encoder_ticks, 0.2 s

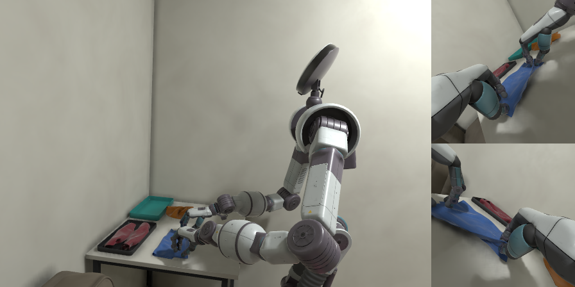R joints 16 19 -38 106 -19 -44 42, 618 0 24, 43 9 -90, 87 21 44, 0, tips 20 49 152, 27 65 155, 6 64 154. L joints 22 54 -47 108 7 -19 43, 586 200 28, 35 -21 -91, -80 44 -41, 15, tips 21 -41 153, 30 -76 155, 6 -76 154. Torso joints 553. Base. Camera 266 1400 704, 16 -98 -14, -98 -17 6
2228,2267,1611,3250,1833,1551,2525,0,20,49,152,27,65,155,6,64,154,2298,2667,1512,3282,2131,1828,2542,15,21,-41,153,30,-76,155,6,-76,154,553,0,0,2048

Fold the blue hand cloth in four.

2228,2267,1611,3248,1832,1552,2525,0,24,70,144,29,49,148,6,57,151,2298,2682,1517,3306,2140,1815,2545,17,21,-39,153,30,-76,155,6,-76,154,552,0,0,2048
